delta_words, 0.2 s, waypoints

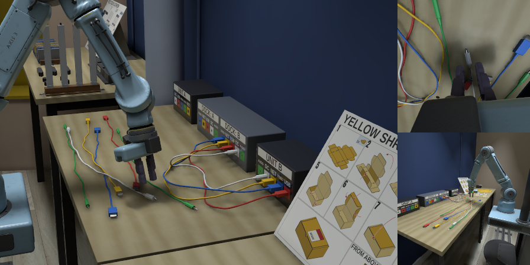R -113 551 1305, 18 96 -19, -72 0 -70, 20. Base. Camera 608, 0 32 95, 100 0 0

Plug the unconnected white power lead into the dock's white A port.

R right 2 down 27 near 1 ccw 1
